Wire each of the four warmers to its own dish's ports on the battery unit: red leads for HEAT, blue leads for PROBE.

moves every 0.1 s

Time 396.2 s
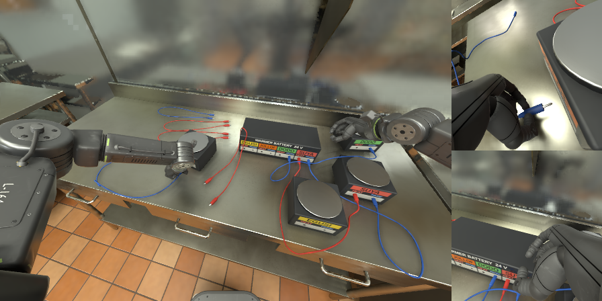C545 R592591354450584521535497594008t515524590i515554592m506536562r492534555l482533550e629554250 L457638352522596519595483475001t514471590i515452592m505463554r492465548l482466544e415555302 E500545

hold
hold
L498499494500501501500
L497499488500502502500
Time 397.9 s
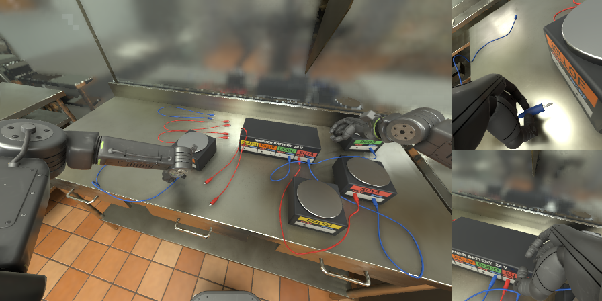C545 R592591354450584521535497594008t515524590i515554592m506536562r492534555l482533550e629554250 L456637346519597517594486470001t514471590i515452592m505463554r491465549l482466544e413554301 E500545

L509499517e516500508
L508499516e517499508
L506499512e513498506
L503499506e509498504
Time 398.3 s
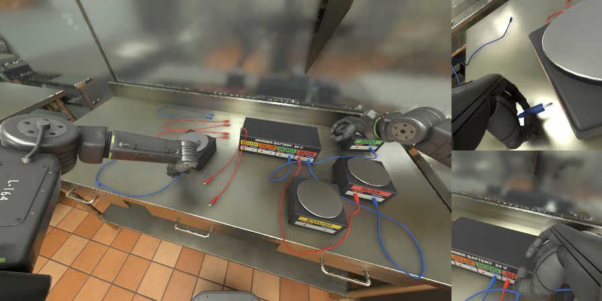C545 R592590354450584521535497594008t515524590i515554592m506536562r492534555l482533550e629554250 L459637352519597516594486470001t514471590i515452592m505463554r491465549l482466544e418553303 E500545

Le505498502
hold
hold
hold
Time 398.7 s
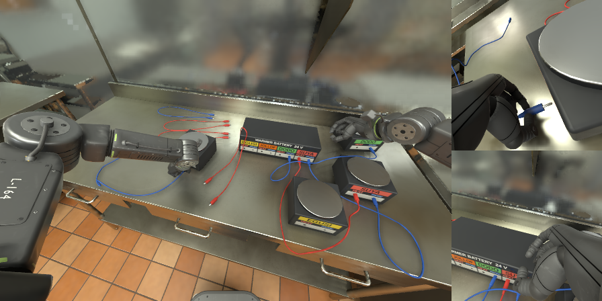C545 R592590354450584521535497594008t515524590i515554592m506536562r492534555l482533550e629554250 L460637353519597516594486470001t514471590i515452592m505463554r491465549l482466544e419552303 E500545

Li501506496m500500501
L500500500t499495498m500499500
L500500501r500499499
L501500502m500500499l500499499
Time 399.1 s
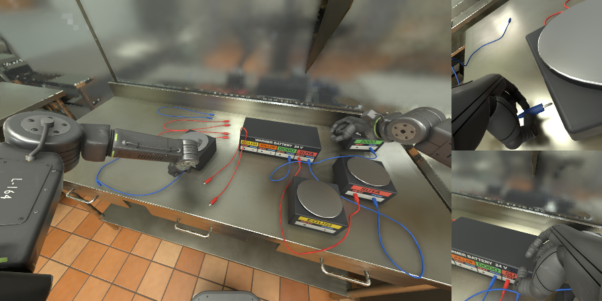C545 R592590354450584521535497594008t515524590i515554592m506536562r492534555l482533550e629554250 L460637353519597516594486470001t513471590i515453592m505462554r491465548l482466544e419552304 E500545

L501499503t500494498m500500499
L502499504
L502499504
hold
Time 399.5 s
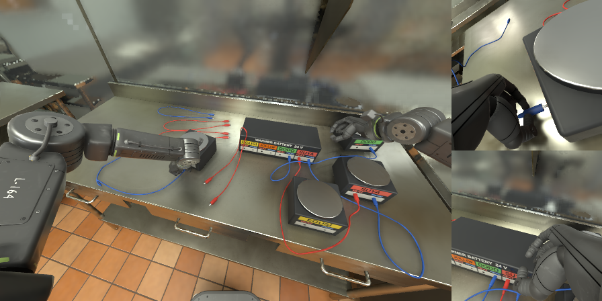C545 R592590354450584521535497594008t515524590i515554592m506536562r492534555l482533550e629554250 L460637354519597516594486470001t513471590i515453592m505462553r491464548l482465543e420553304 E500545

L501499502
Li502507496r500500499
Lt502493497i502508495
Lt503492497i502509495
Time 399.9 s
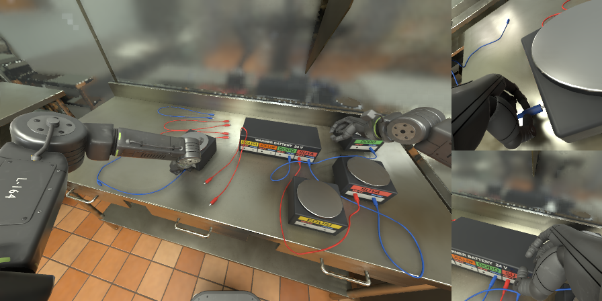C545 R592590354450584521535497594008t515524590i515554592m506536562r492534555l482533550e629554250 L461636355519597516594486470001t512471590i517453592m505462553r491464547l482465543e421553304 E500545

Lt503491496i501510494
Lt503490495i501511493
Lt503486493i500513491
L500500500t505480487i503519485
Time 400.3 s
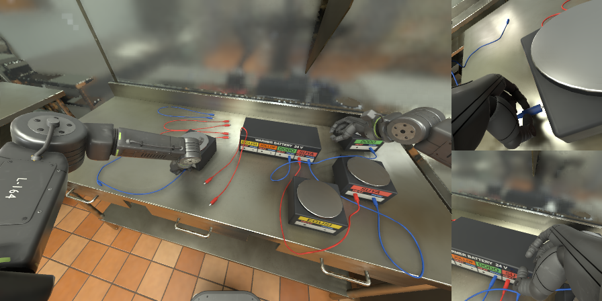C545 R592590354450584521535497594008t515524590i515554592m506536562r492534555l482533550e629554250 L461636355519597516594486470000t512470590i515453592m505462553r491464547l482465543e421553304 E500545

L500499501t505481489i504518486
L500499503t506479487i505520484
L501499504
L502500504t506479486
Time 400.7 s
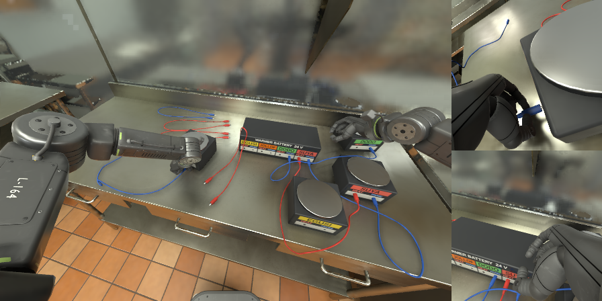C545 R592590354450584521535497594008t515524590i515554592m506536562r492534555l482533550e629554250 L461636356519597516594486470000t511470590i515453592m505462553r491464547l482465543e422553305 E500545

L503500504
hold
hold
hold
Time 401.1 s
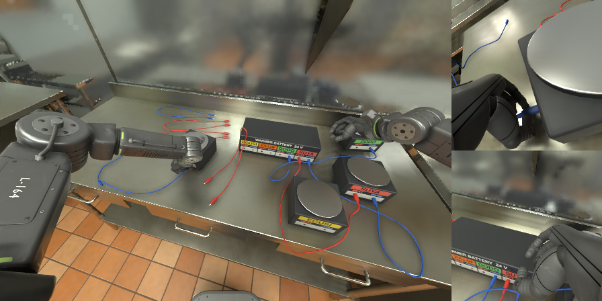C545 R592590354450584521535497594008t515524590i515554592m506536562r492534555l482533550e629554251 L462636356519597516594486470000t511470590i515453592m505462553r491464547l482465543e422553305 E500545

hold
L500499500t505484491i504516488
L499499499t502494498i501506497
Lt500501500i500499500
Lt500502500
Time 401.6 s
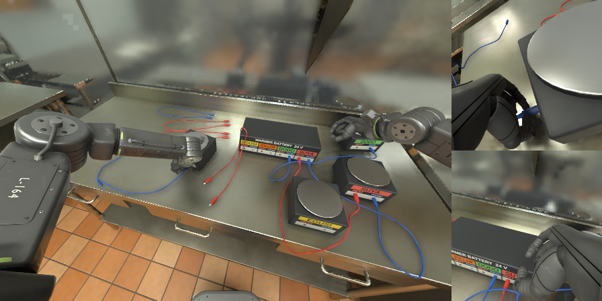C545 R592590354450584521535497594008t515524590i515554592m506536562r492534555l482533550e629554250 L462636356519597516594486470001t511470590i515452592m505462553r491464547l482465543e422553305 E500545

L497500495t500502500i500498500
L495500491501501500500t500503500i500498500
L495500490504505499500t500503500i499497500
L495500491507510497500t500502500
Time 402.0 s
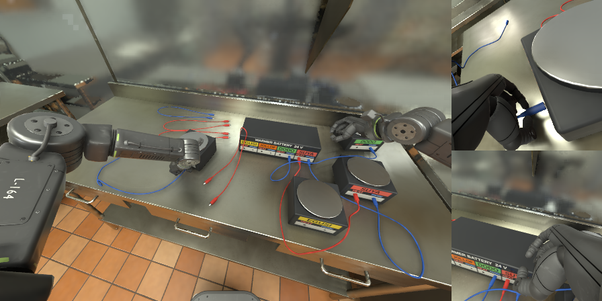C545 R592590354450584521535497594008t515524590i515554592m506536562r492534555l482533550e629554250 L461636354520596518593486467005t511474590i515449592m505462553r491464547l482465543e420553304 E500545

L496501493509513495500t501500500m500500501r500501501l500501501
L497501494509514494500t502499500i500499499m500501504r500502503l500500502
L498501495507511496500t502499500i500500499m500502506r500501505l500501503
Lt502500500m500501506l501502504
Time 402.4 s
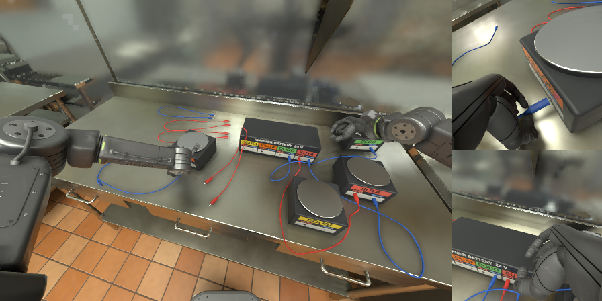C545 R592590354450584521535497594008t515524590i515554592m506536562r492534555l482533550e629554250 L460637353527594523588485454005t513473590i515448592m505463557r491466550l481465545e414553301 E500545

Lt502500500m500500505r500500502l501502504
Lr500500502l500500502
Ll500500501
Lm500500501r500500502l500500502
Lt500498500i500503500r500501503
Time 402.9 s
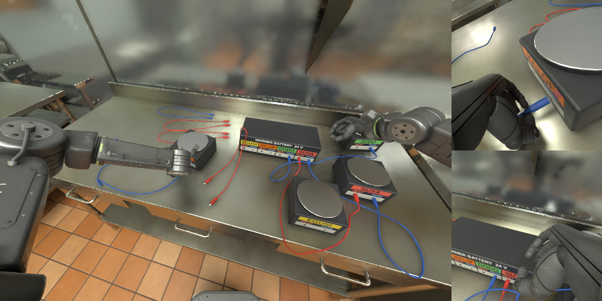C545 R592590354450584521535497594008t515524590i515554592m506536562r492534555l482533550e629554250 L460637353528593523587486452005t514473590i515448592m506464562r491466554l482467549e413553300 E500545

L499500499t500496500i500505500
L499501498t500496500i501505500
L500502498t500497500i501505500
Lt500497500i501505500
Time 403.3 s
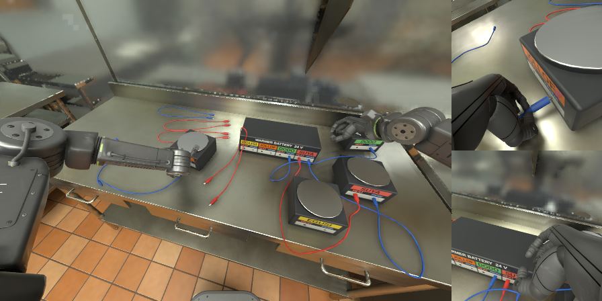C545 R592590354450584521535497594008t515524590i515554592m506536562r492534555l482533550e629554250 L460637353528593523587486452000t514469590i516453592m506464562r492467556l482467550e413553300 E500545

Lt500497500i500499500
Lt500499499i500503498
Lt501494497i501508496m500500498r500500498l501500498
L499499500t501491495i502512494m500500497
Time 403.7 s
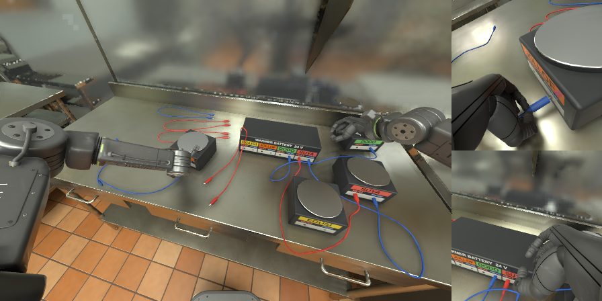C545 R592590354450584521535497594008t515524590i515554592m506536562r492534555l482533550e629554250 L461637353528593523587486452000t515468590i515453592m506464561r492467555l482467550e413553300 E500545

L501498502t501491495r500500497
L503498505m500500497l501500498e506496503
L505498507i502510494r500500498
L506498509t502491495m500500497r500500498l500500498
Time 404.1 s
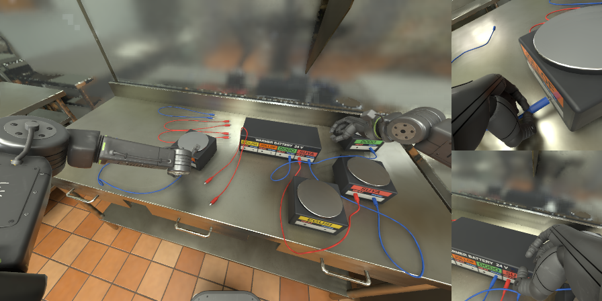C545 R592590354450584521535497594008t515524590i515554592m506536562r492534555l482533550e629554251 L461637354528593523587485452000t513468590i516455592m506464557r492467552l483467547e414553302 E500545

L506499509r500500498l500500498
L505499508
L502499503m500500498r500500498l500500498
L499498497
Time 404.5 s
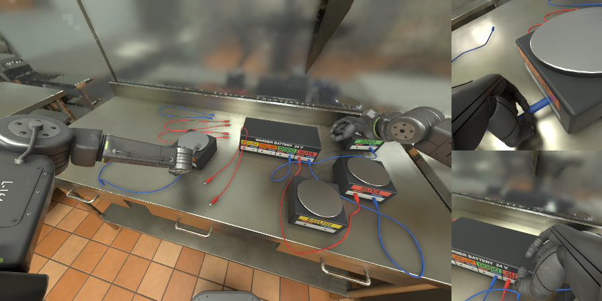C545 R592590354450584521535497594008t515524590i515554592m506536562r492534555l482533550e629554251 L462637355528593523587485452000t513468590i516455592m506463555r492467550l482467545e415553302 E500545

L498498495
Lm500499498r500499498l500499499
hold
hold
hold
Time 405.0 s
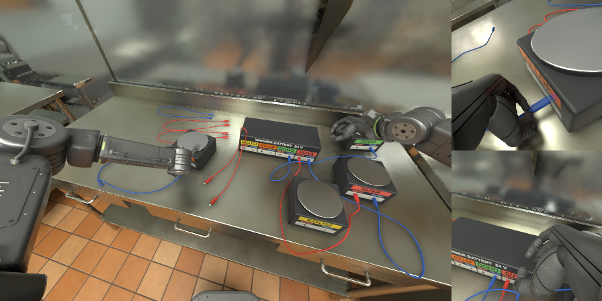C545 R592590354450584521535497594008t515524590i515554592m506536562r492534555l482533550e629554250 L461637354528593523587486452000t515468590i516455592m506462553r492466548l482466543e414552301 E500545

Lt500495496i501505496m500500502r500500501l500500501
Lt500502499i500497499m500501506r500500505l501501504
Lt500507501i499491500l500501504
Lt500508501i499491500r500500503
L499499499i499493501m499500505r500500502
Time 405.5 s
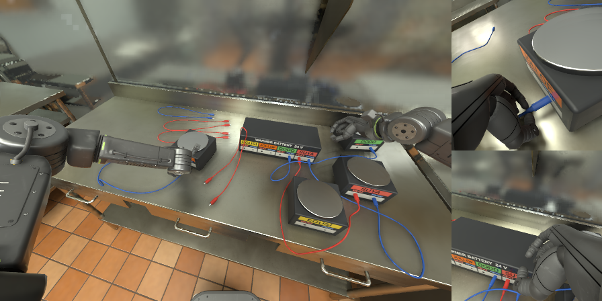C545 R592590354450584521535497594008t515524590i515554592m506536562r492534555l482533550e629554250 L461637353528593523587486452005t515473590i515448591m506464558r492466552l482467547e414552301 E500545

Lt500502500i500498500r500500502l500500501
Lm500500503l500500501
Lr500500502l500500501
Ll500500501
L499498499l501500502
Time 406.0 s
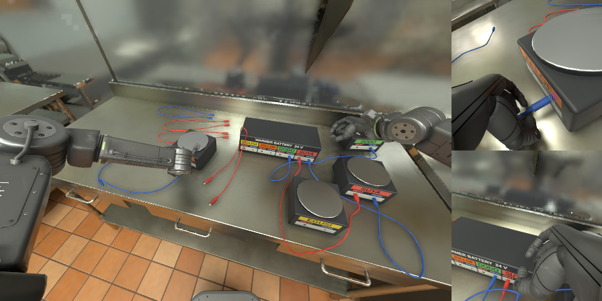C545 R592590354450584521535497594008t515524590i515554592m506536562r492534555l482533550e629554250 L461637354528593523587486452008t515475590i515445591m505464562r492466555l482467549e414552301 E500545

L497495498
L496490497
L494485493
L493481489
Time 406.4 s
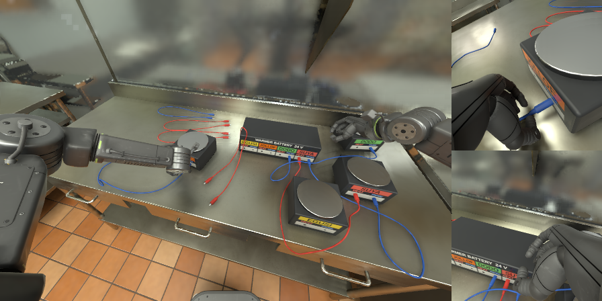C545 R592590354450584521535497594008t515524590i515554592m506536562r492534555l482533550e629554250 L460634353528593523587486452008t515475590i515446591m505464562r492466555l482467550e412551300 E500545

L492478487
L493477487e487485491
L495482490e492488494
Le497492497
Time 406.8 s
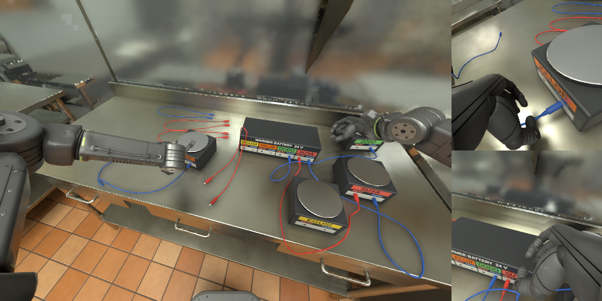C545 R592590354450584521535497594008t515524590i515554592m506536562r492534555l482533550e629554250 L459628350529593524587486452008t515475590i515446591m505464562r492466555l482467550e408547297 E500545

hold
hold
hold
hold
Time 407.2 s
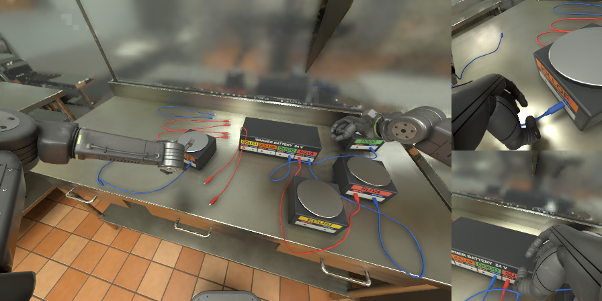C545 R592590354450584521535497594008t515524590i515554592m506536562r492534555l482533550e629554250 L458626349528593523587486452008t515475590i515446591m505464562r492466555l482467550e408546297 E500545

R489511499500496500500t500499500i500501500 L497482499
R480523500500492499500 L493463500501502500500
R473531501499489499500 L480445502503508500500e472473474
R472531500499489499500 L465439504506516500500e458473459
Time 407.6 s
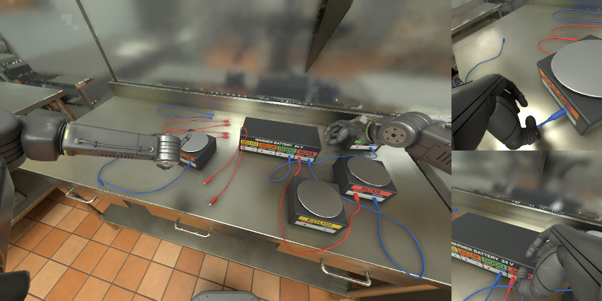C545 R587595354449584517528498596010t515524590i515555592m506536562r492534555l482533550e628555252 L456618349529593524585486450008t515475590i515446591m505464562r492466555l482467550e404541294 E500545

R479522499 L448446505509523500500e441491441
R487513498 L435458506511529499500e435513428
R493504498500498500500 L426469507513532498500e438529421
R497500499 L422475508514534497500
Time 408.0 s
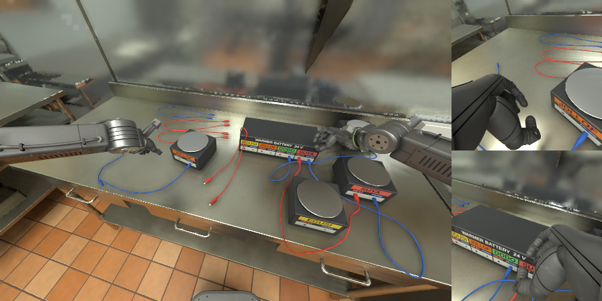C545 R582601354448584513522498598010t515523590i515555592m506536562r492534555l482533550e627556255 L439603352537590523568491427008t515475590i515446591m505464562r492466555l482467550e385542274 E500545

L426474508513531497500
L434471508512527497500
L448470507510522497500
L461473505508516497500
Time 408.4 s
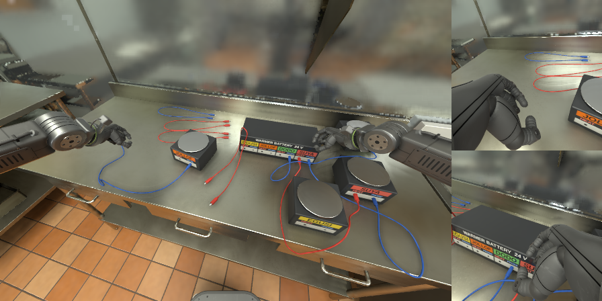C545 R582602354448584513521498598010t515523590i515555592m506536562r492534555l482533550e628557256 L419595355547586520541499409008t515475590i515446591m505464562r492466555l482467550e376548256 E500545

L476481503505510498500
L487489501503505499500
hold
hold
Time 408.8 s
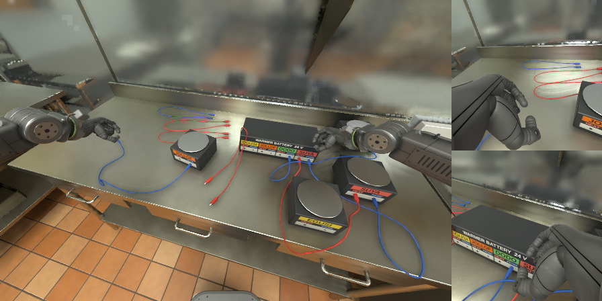C545 R582602354448584513521498598010t515523590i515555592m506536562r492534555l482533550e628556256 L413591356551584519533502406008t515475590i515446591m505464562r492466555l482467550e375549253 E500545

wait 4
L501500499
L502500499
hold
hold
